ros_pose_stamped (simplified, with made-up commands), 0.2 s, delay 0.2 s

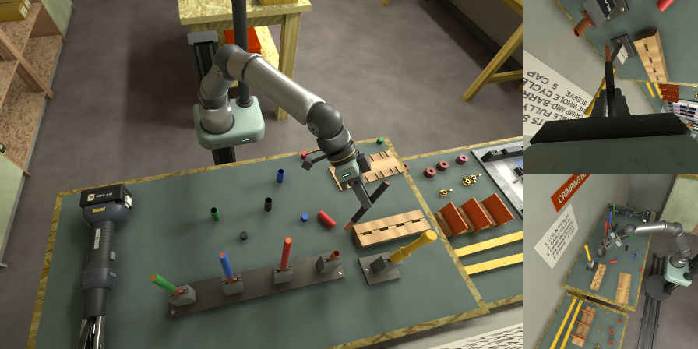R 724 322 1342, 66 39 -64, -74 46 -48, 15. Base. Camera 958 6 1938, -51 12 -85, 21 98 1
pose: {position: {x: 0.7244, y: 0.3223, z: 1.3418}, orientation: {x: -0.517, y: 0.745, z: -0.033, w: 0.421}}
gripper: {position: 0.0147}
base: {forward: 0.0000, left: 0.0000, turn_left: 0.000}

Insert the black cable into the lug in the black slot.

pose: {position: {x: 0.7555, y: 0.2901, z: 1.3664}, orientation: {x: -0.388, y: 0.805, z: 0.014, w: 0.449}}
gripper: {position: 0.0000}
base: {forward: 0.0000, left: 0.0002, turn_left: 0.000}
